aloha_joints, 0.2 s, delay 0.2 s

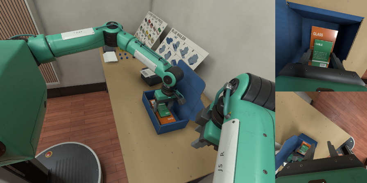R joints 100 45 -81 90 -77 98 -87, 627 -242 216, 1 16 -99, -70 -70 -12, 44. L joints 98 13 -105 75 102 -79 -30, 663 9 44, -1 -1 -100, -100 1 1, 69. Torso joints 529. Base. Camera 365 -372 573, 27 68 -68, 95 -29 8
[1.710, 0.219, -1.831, 1.303, 1.774, -1.382, -0.530, 0.63, 1.743, 0.788, -1.421, 1.576, -1.340, 1.715, -1.524, 0.40, 0.529, 0.000, 0.000, 0.000]

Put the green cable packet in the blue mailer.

[1.728, 0.223, -1.815, 1.305, 1.785, -1.406, -0.531, 0.63, 1.743, 0.787, -1.420, 1.574, -1.339, 1.714, -1.520, 0.40, 0.529, 0.000, 0.000, 0.000]
